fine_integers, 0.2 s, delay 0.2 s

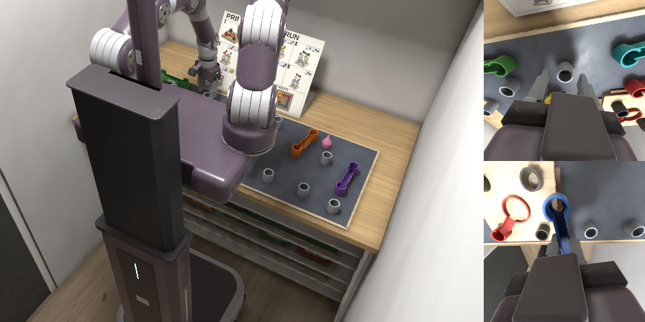R 292 -116 113, -1 0 -100, 16 -99 0, 20. L 526 190 66, 0 0 -100, -34 -94 0, 56. Base. Camera -679 -491 1111, 64 27 -72, 45 -89 6
29185,-11592,11269,31288,2517,-166,2017,52608,19028,6581,30929,-5339,-69,5600,0,0,0

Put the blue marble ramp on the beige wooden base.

28517,-7695,11955,29545,10617,-123,0,52608,19007,6586,30931,-5339,-65,5600,16,-3,5
